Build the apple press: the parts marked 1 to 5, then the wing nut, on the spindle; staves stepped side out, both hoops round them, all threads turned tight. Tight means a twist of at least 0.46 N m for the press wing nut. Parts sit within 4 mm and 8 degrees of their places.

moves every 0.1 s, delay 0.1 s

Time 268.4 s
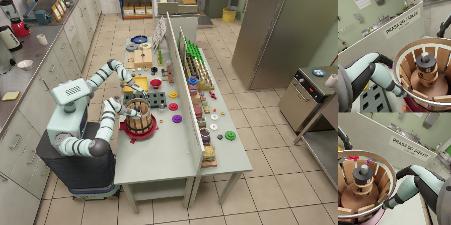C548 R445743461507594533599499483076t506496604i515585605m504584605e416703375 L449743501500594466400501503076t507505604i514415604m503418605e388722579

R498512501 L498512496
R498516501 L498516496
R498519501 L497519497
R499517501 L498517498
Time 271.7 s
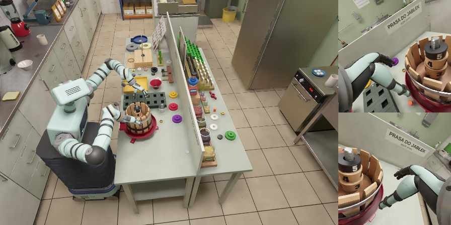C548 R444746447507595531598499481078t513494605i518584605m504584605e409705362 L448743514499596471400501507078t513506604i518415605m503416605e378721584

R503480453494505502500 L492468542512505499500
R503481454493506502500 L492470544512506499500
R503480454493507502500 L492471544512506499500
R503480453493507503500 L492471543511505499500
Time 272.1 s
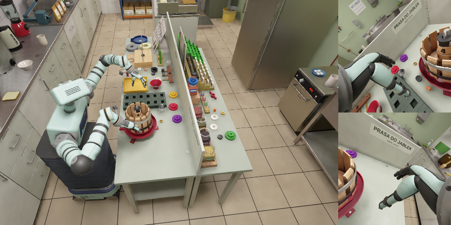C548 R446738427507597522596499473078t513494605i518584605m504584605e398704350 L445730533499599488401501515078t513506604i518415605m503416605e369717586

R503481453492507503500 L493474537509503499500
R503482453492507503500 L495481528506502499500
R504481453493506503500 L497487517504501499500
R504481453493506503500
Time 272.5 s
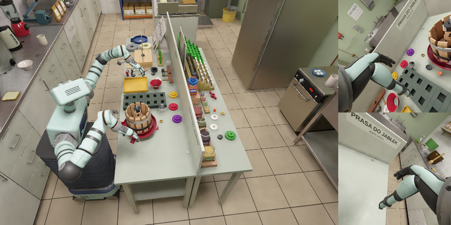C548 R448730406504599511593500464078t513494605i518584605m504584605e389704344 L442721548500600499402500520078t513506604i518415605m503416605e365715587

R504482453493506502500 L499498500
R503482455494505502500 L499499499500500500500
R502484461495504502500
R502488471497503501500
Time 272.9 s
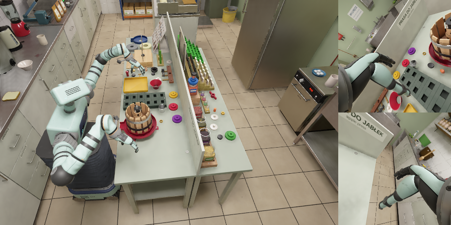C548 R450722386501600503590501457078t513494605i518584605m504584605e383705340 L442720549500600500402500520078t513506604i518415605m503416605e365715587

R501492483498502500500
R499496493
hold
R499498500
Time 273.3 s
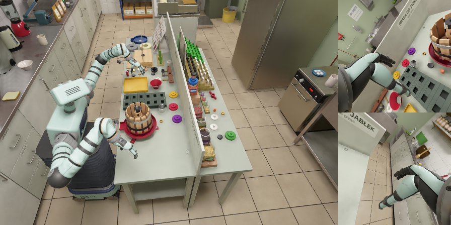C548 R451720379500600501589500455078t513494605i518584605m504584605e382705339 L442720549500600500402500520078t513506604i518415605m503416605e365715587

hold
B500499501
B499495504
B498489509
B497482514
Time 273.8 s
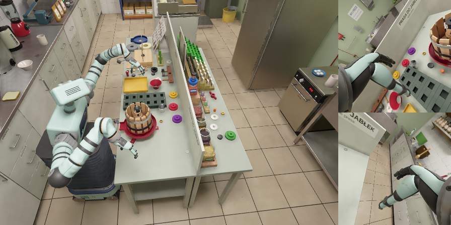C548 R451720380500600500589500455078t513494605i518584605m504584605e383705339 L441720549500600499402500520078t513506604i518415605m503416605e365715586

B497476519
B496471523
L499498498 B495466527
B494461531
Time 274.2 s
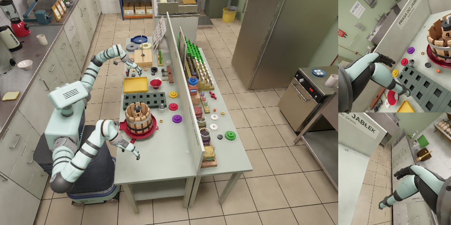C548 R454720376500600500592500460078t513494605i518584605m504584605e388705332 L435720545500600500401500514078t513506604i518415605m503416605e357715578

B494456536
B493452539
B493447543
B493443546
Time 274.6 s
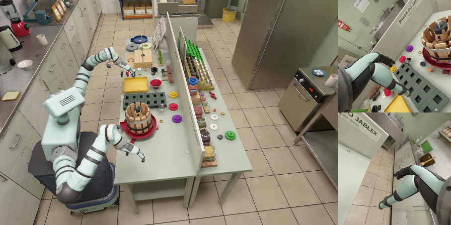C548 R462720372500600500596500472078t513494605i518584605m504584605e404705317 L422720537500600499400500502078t513506604i518415605m503416605e338715556

B493440548
B492437551
B492434553
B492431555
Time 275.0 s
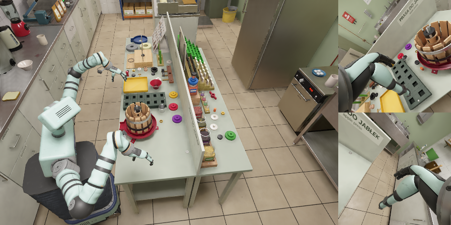C548 R471720367500600500599500484078t513494605i518584605m504584605e419705307 L410720525500600500401500489078t513506604i518415605m503416605e326715537

B491430556
B491429557
B492428558
B492428558
